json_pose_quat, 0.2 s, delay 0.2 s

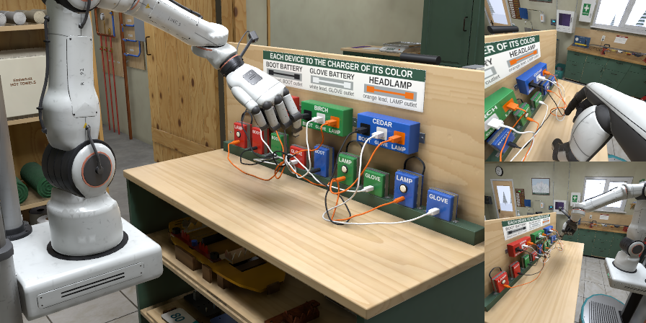R 593 -19 215, 45 2 -89, 0 -100 -3, 41, tips 22 24 172, 21 109 173, 9 62 105, -14 57 94, -31 55 85. Base. Camera -312 -1111 570, 55 78 -30, 81 -58 -2
{"arm": {"position": [0.593, -0.019, 0.215], "rotation": [0.013, -0.973, 0.004, -0.229], "gripper": 0.041, "thumb": [0.022, 0.024, 0.172], "index": [0.021, 0.109, 0.173], "middle": [0.009, 0.062, 0.105], "ring": [-0.014, 0.057, 0.094], "little": [-0.031, 0.055, 0.085]}, "base": [0.000, 0.000, 0.000]}

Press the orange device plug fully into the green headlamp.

{"arm": {"position": [0.599, -0.028, 0.193], "rotation": [0.016, -0.973, 0.009, -0.229], "gripper": 0.021, "thumb": [0.023, 0.037, 0.155], "index": [0.024, 0.091, 0.156], "middle": [0.008, 0.063, 0.106], "little": [-0.030, 0.055, 0.085]}}
